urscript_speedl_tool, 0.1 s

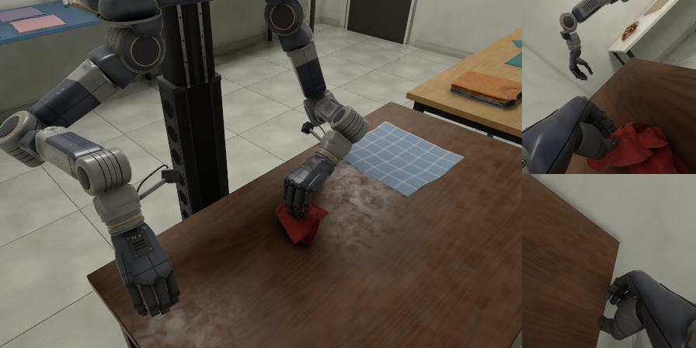R -182 583 441, 0 100 0, 59 0 -80, 28, tips 15 25 124, 21 69 125, 4 68 125, -12 69 122, -28 71 109. L 70 625 707, -16 96 -22, 77 26 59, 3, tips 14 -33 125, 22 -52 126, 3 -51 127, -12 -47 122, -28 -49 109. Base. Camera 835, -1 59 81, 100 1 0

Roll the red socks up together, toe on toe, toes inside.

speedl(in_tool([0.000, 0.000, 0.000, 0.00, 0.00, 0.00]), a=5) # right
rq_move(179) # right
set_thumb([0.000, 0.000, 0.000]) # right
set_index([0.000, 0.000, 0.000]) # right
set_middle([0.000, 0.000, 0.000]) # right
set_ring([0.000, 0.000, 0.000]) # right
set_little([0.000, 0.000, 0.000]) # right
speedl(in_tool([0.008, 0.140, -0.020, 0.86, -0.09, -0.51]), a=5) # left
rq_move(255) # left
set_thumb([0.000, 0.000, 0.000]) # left
set_index([0.000, 0.000, 0.000]) # left
set_middle([0.000, 0.000, 0.000]) # left
set_ring([0.000, 0.000, 0.000]) # left
set_little([0.000, 0.000, 0.000]) # left
set_base([0.000, 0.000, 0.00])
